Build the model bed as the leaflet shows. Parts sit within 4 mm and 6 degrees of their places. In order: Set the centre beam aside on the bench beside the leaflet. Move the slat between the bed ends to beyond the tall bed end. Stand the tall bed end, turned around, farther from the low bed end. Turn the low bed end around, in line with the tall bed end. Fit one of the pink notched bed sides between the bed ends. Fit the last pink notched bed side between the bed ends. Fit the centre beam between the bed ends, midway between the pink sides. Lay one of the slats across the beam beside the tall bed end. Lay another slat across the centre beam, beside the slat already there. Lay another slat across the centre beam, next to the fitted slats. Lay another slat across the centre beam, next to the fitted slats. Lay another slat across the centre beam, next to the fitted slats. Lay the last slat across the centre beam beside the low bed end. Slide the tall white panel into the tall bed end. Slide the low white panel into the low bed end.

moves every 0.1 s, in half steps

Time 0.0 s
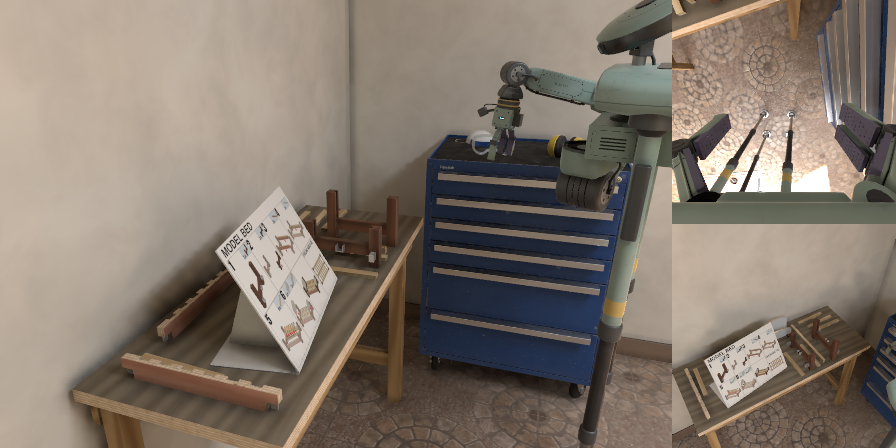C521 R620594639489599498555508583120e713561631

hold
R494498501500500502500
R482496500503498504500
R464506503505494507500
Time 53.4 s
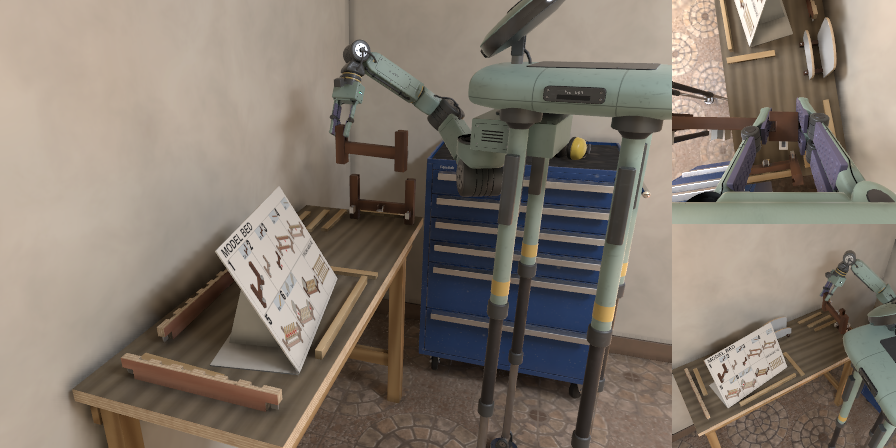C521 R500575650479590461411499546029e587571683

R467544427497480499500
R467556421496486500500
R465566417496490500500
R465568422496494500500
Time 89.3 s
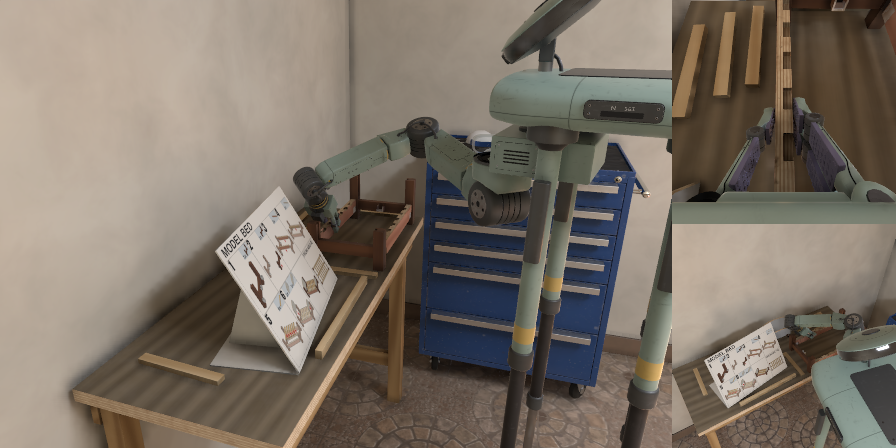C521 R492646638524575562594500465022e561575625

hold
hold
hold
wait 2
R498478494
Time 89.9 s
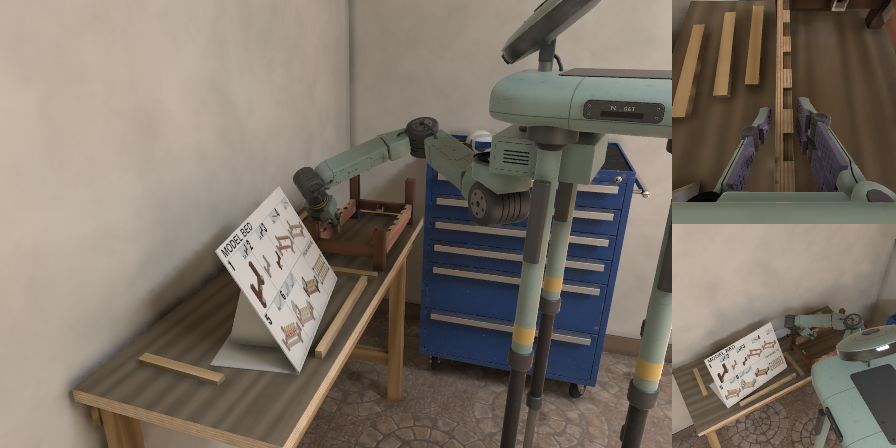C521 R492646638524575562594500465032e561575625

R495458487500500500508
R494446481500496500500
R494448481500492500500
R497454477500482500500
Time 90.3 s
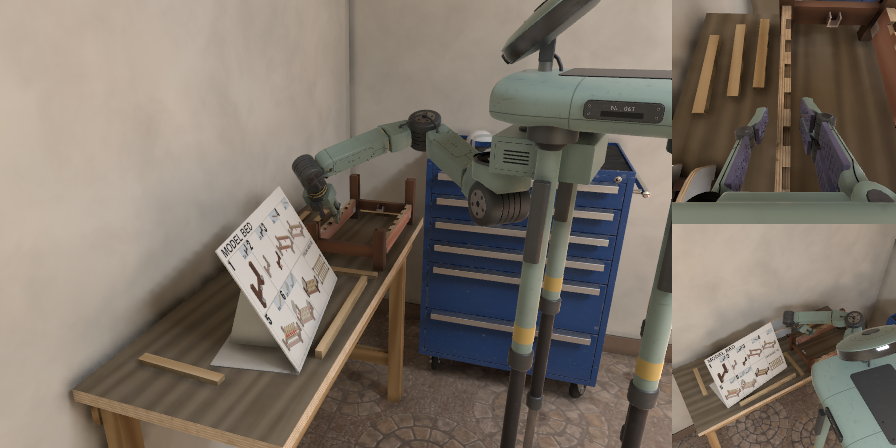C521 R491636634522575563595500467040e561570623

R499464477502472499500
R498470475504464498500
R497474473502462499500
R500478474502462499500
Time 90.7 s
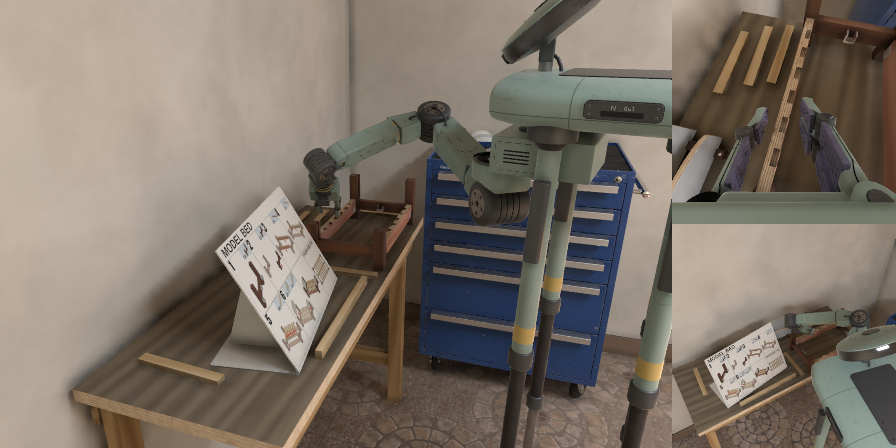C521 R491629628504573568600500494040e567564623

R500480474502462499500
R499482472502460499500e541508515
R499482472502460499500e543520519
R499486472501462502500e543512514
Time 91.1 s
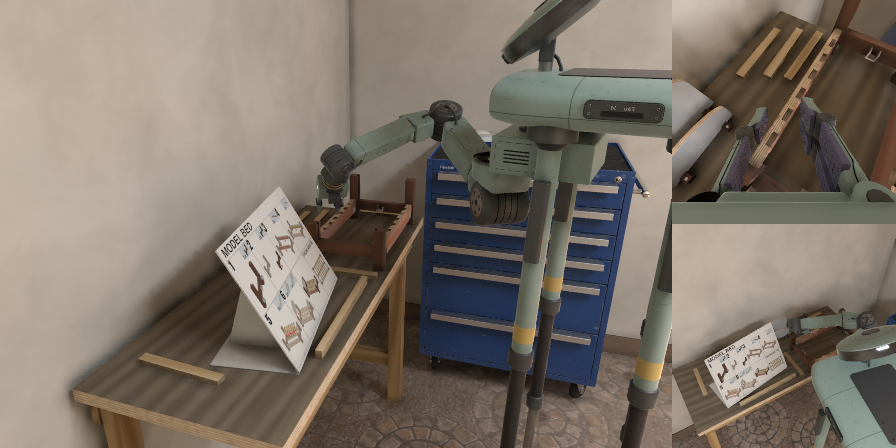C521 R491626623487573568598499519040e576564625

R499486472501462502500e543516514
R500486470503460501500e545530518
R500488470502460499500e543528514
R499488468500460500500
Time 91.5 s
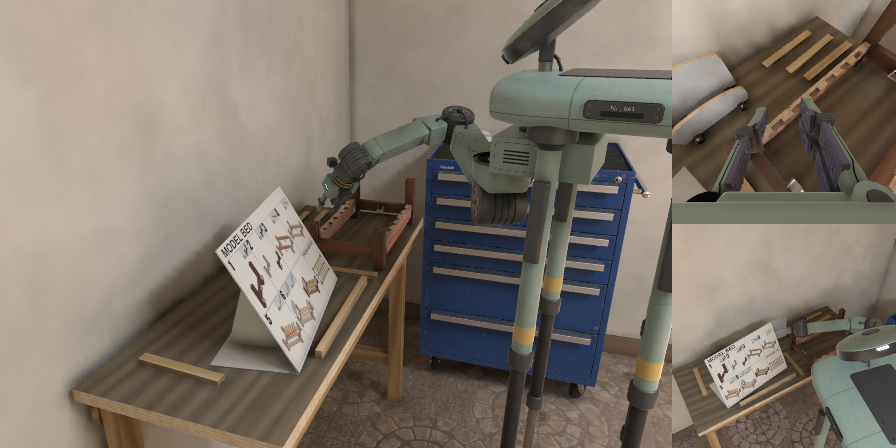C521 R491623617468572562589499546040e585568628

R497488468501462502500
R499490468501462502500
R499492466500460500500
R500494463500460500500
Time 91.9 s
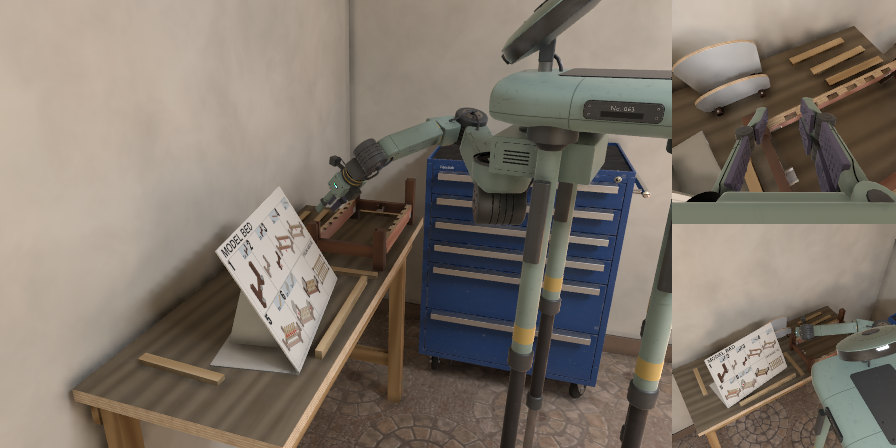C521 R490620609450571550570499571040e594570629

R501494461501460502500
R500496463501462502500
R499498461500460500500
R499500457500460500500
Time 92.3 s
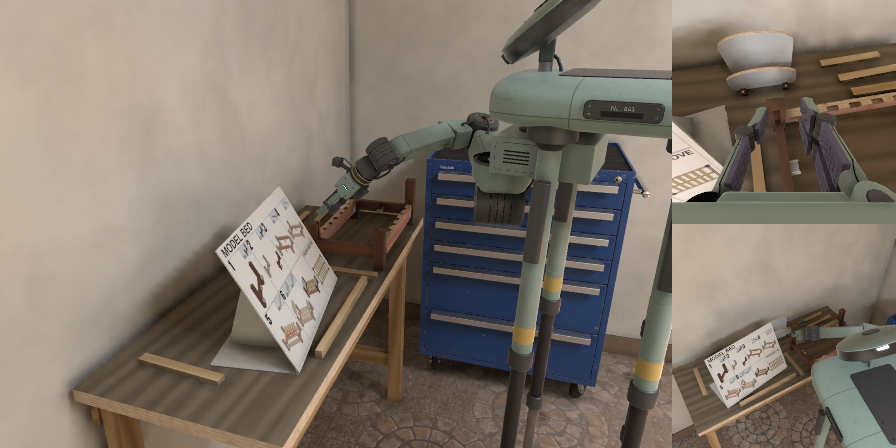C521 R490620601438570534547499588040e603574630

R501498456498460501500
R500500454498460501500
R500502454500462500500e524516501
R499506452500462500500e517512499
